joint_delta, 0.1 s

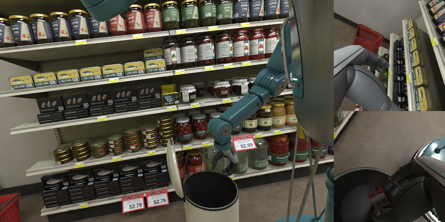R joints 37 5 -71 60 20 -79 -149, 402 -90 433, 49 8 -87, -73 -51 -46, 38, tips 15 19 125, 21 73 125, 4 72 125. L joints 93 23 -46 121 35 -110 154, 594 78 1112, 68 -66 -32, -52 -74 42, 96, tips 15 12 123, 21 -106 124, 4 -106 125. Torso joints 168. Camera 158 509 872, 63 -74 -23, -78 -62 -12

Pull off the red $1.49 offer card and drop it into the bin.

R499544505626508417520512t500495500i500506500m500507501
